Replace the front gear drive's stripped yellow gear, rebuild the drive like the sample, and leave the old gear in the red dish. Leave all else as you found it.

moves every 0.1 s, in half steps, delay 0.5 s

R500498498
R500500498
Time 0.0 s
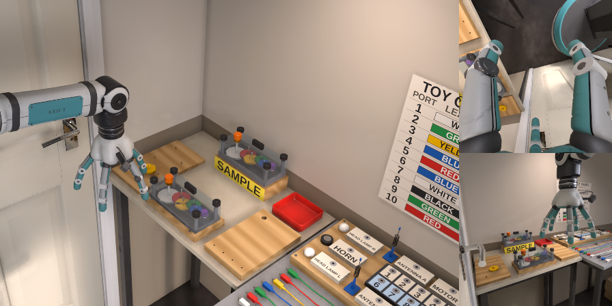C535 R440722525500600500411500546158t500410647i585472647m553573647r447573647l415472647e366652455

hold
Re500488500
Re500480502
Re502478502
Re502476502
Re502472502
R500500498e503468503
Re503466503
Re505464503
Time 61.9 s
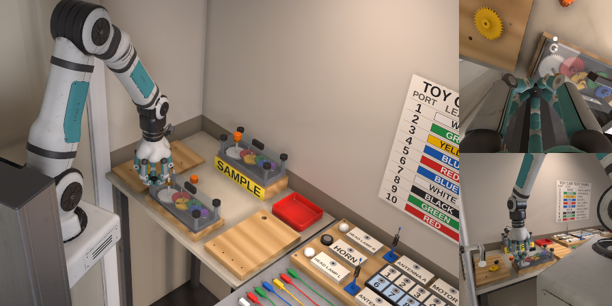C535 R459760579500600500536500407019t500482646i517494645m510514646r489514645l484495646e429619522

R500498498500400500500i488505493
R500498498500400500500
R500496498500398500500
R500496498500398502500
R500498498500400502500
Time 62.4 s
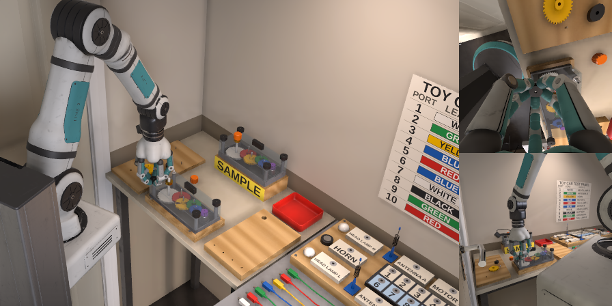C535 R459760579500600500597500476019t500483645i517494645m510514646r489514645l484495646e429619522

R500498498500400500500
R500496498500398500500
R500496498500398500500
R500496498500400500500m493487492r509491493
R500496498500400500500
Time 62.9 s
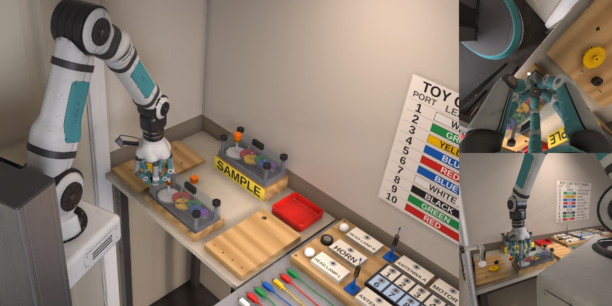C535 R459760579500600500581500559019t500483645i517495645m510514646r489514645l484495646e429619522

R500496498500400500500
R500496498500400500500
R500496498500398500500
R500496498500398500500
R500496498500400500500
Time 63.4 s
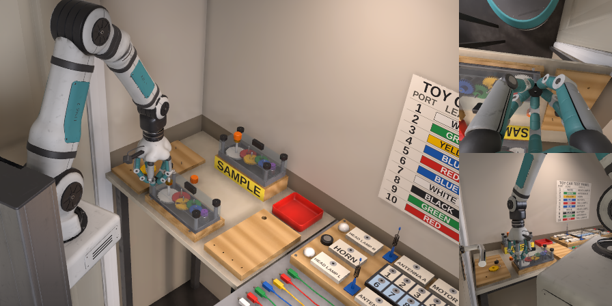C535 R459760579500600500488500599019t500483645i517495645m510514646r489514645l484495646e429618522

R500496498500400500500
R500496498500398500500
R500496498500398500500
R499496496500400500500
R499496496500400502500
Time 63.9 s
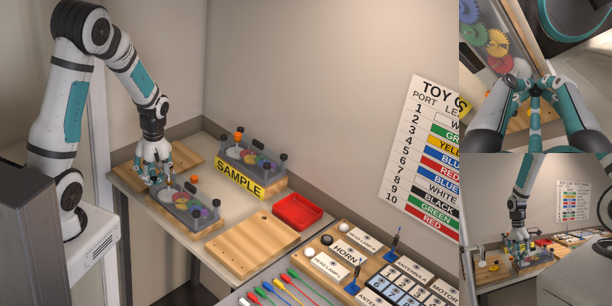C535 R459760579500600500417501555019t500483645i517494645m510514646r489514645l484495646e429618522

R500496498500400502500
R500498498500412500500
R500496498502450500500
hold
R502496498500498500500t500506497i491504495m495489494r507494496l510503495
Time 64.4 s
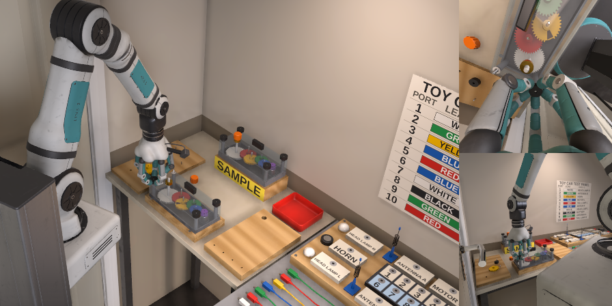C535 R459760579500600500407500463019t500483645i517494645m510514646r489514645l484495646e429618522

Rt500505498i492504496m496490495r506495497l508502496
R500498498
Rt500504498i495502497m497494496r504496497l506501497
R500498498500502500500t500501499i498501499m499499499r501499499l501500499
R500496498500506500500t500500499i500500499m500501500r499500500l499500500
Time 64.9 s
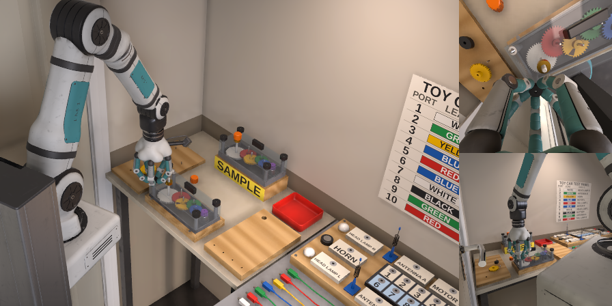C535 R459760579500600500437500422019t500483645i517494645m510514646r489514645l484495646e429618522

R500494498500508500500t500499500r499501500
R500494498500520500500i500500499l499500500
R499496496500556500500t500499500i501500500m500501500r499501500
R500496498500590500500t500497500i502500500m501502500r498502500l498499500
R500498498500602500500i502500500r499502500l498499500
R502498498500604500500i501500500
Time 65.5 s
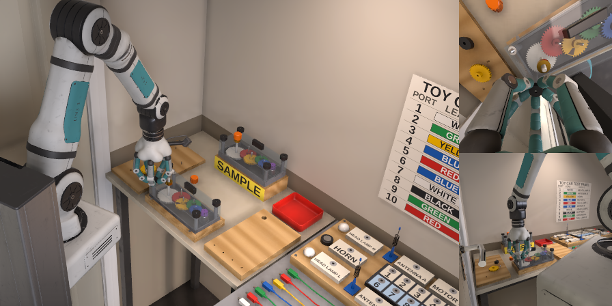C535 R459759579500600500435500424022t500481646i519493646m512515646r489515646l483495646e429618522

R502498498500604500500t500499500i501500500m501502500l497499500
R502498498500604500500t500499500m501502500r499501500l497499500
R500500498500604500500i502500501m501502500r499502501
R500500498500604500500t500499500m501501500l499499500
R500498498500604500500
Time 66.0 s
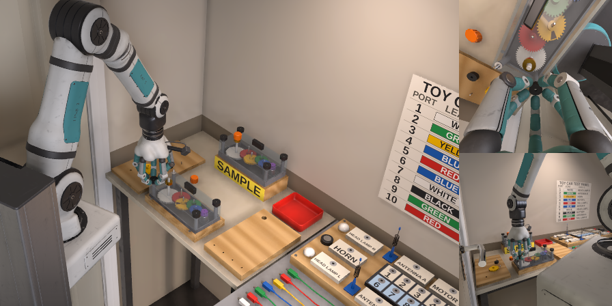C535 R459759579500600500404500473026t500478646i520493646m512517646r487517646l481494646e429618521

R501498496500604500500
R501498496500602500500
R500498498500602500500
R500498498500604500500
R502498498500604500500
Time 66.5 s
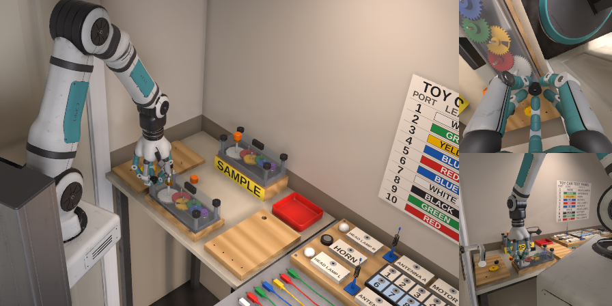C535 R459759579500600500432500573031t500477646i522493647m514519646r486519646l478493646e429618521

R502498498500604500500
R500498498500604500500
R500498498500604500500
R502498498502604500500
R502498498502604500500
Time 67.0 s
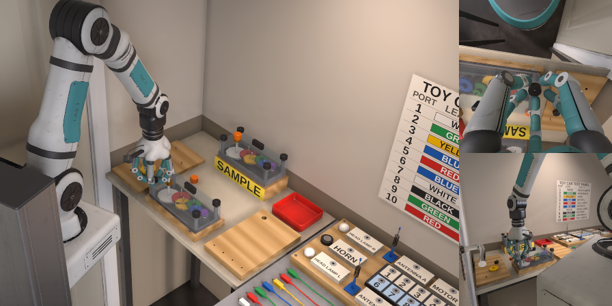C535 R459759579500600500524500597031t500477646i523493647m514519646r486519647l478493646e429618521

R499498496500604500500
R499500496500602500500
R500500498500602500500
R500498498500604500500
R502498498500604500500
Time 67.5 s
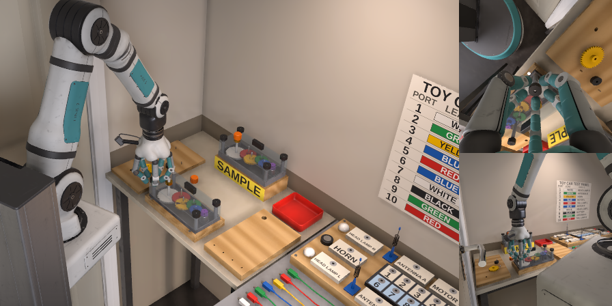C535 R459759579500600500595500532031t500477646i523493647m514519646r486519647l478493646e429618521

R502498498500604500500
R500498498500604500500
R500498498502604500500
R502498498502604500500
R501500496500600500500
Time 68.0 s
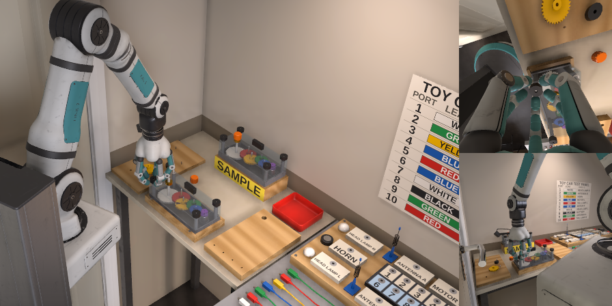C535 R459759579500600500585500447031t500477646i523493647m514519646r486519647l478493646e429618521

R499500496500568500500
R500498498500526500500
Ri501500500
hold
Ri499500500r500499500
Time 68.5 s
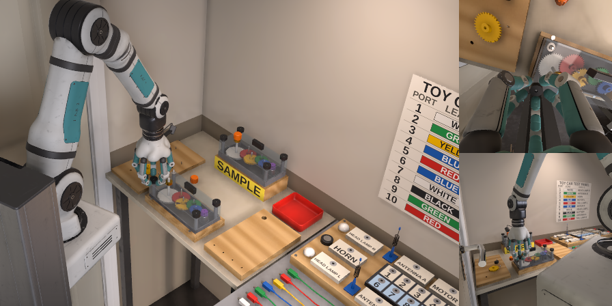C535 R459759579500600500501500400031t500477646i523493647m514519646r486519647l478493646e429618521

R502500498500498500500t500503500i496501500m497497500r502496500l504501500
R502500498500496500500t500504500m497496500r503496500
R502500498500494500500t500504501i495502500r503496500l504501500
R500500498500492500500t500504501i496502500m497496500r503496500l504502500
R500500498500488500500t500502500i498501500m500499500r501499500l502501500
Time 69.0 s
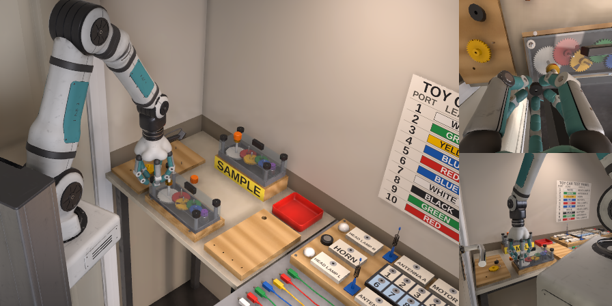C535 R459759579500600500471500404031t500477646i522493646m514519646r486519647l478493646e429618521

R502500498500482500500t500502498i495501497m497495497r503496497l504502498
R502502498500454500500t500505496i490503494m494491494r506492494l509503495
R502500498500420500500t500506496r507491494l510503494
R500498498502404500500l510504494
R500498498502400502500t500506497i489503494m493490494r508491494l511505494
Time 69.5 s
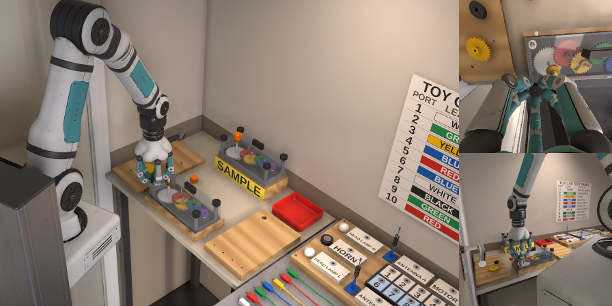C535 R459759579500600500475500403022t500481647i518494647m511516647r489515647l482494647e429618522

R502498498500398500500t500507496i487503492m492489492r509490492l512506492
R502498498500398500500i486503492
R500498498500400500500i487503493m492489493
R500498498500400500500r509490493
R500498498500398500500
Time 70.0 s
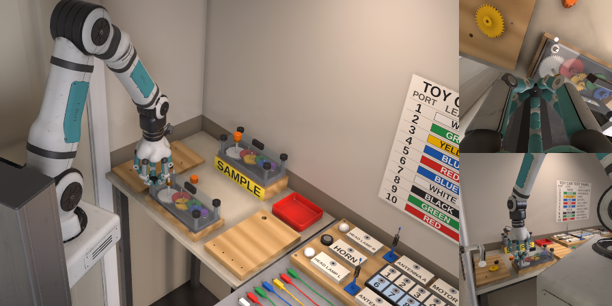C535 R459760579500600500539500408019t500482645i517495646m511515646r489513646l483494646e429618522

R500498498500400500500
R500498498500400500500
R500498498500398500500
R500498498500398500500
R500498498500400500500
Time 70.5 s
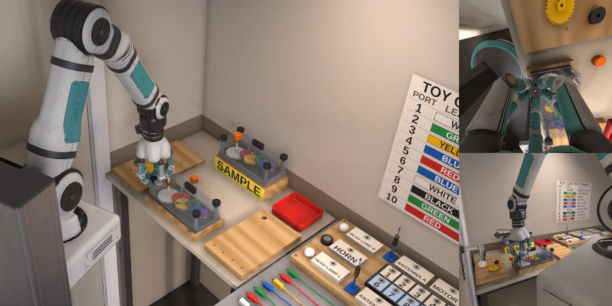C535 R459760579500600500598500480019t500483645i517495645m510514646r490513645l483494645e429618522

R500496498500400500500
R500496498500400500500i487502493r510490493l513507493
R500498498500400500500
R502498498500398500500
R501498496500398500500
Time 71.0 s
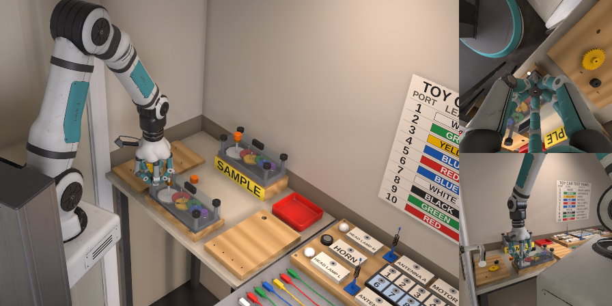C535 R459760579500600500579500562019t500483645i517495645m510514646r490513646l483494645e429618522

R499498496500400500500
R500498498500400500500
R500498498500398500500
R500496498500398498500
R500496498500400498500t500507497m490490493r509490493l513506492
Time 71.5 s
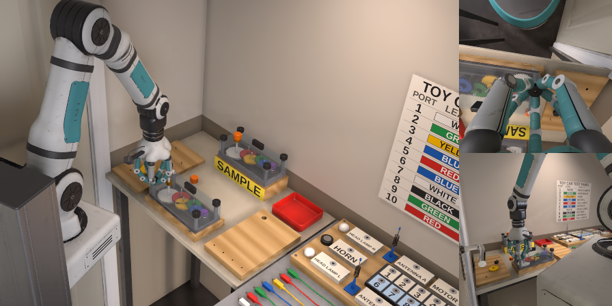C535 R459760579500600500484500599019t500482645i517495646m511514646r490513646l483494646e429618522

R502498498500400500500
R502498498500398500500
R502498498500398500500
R500498498500400500500
R500498498500400500500
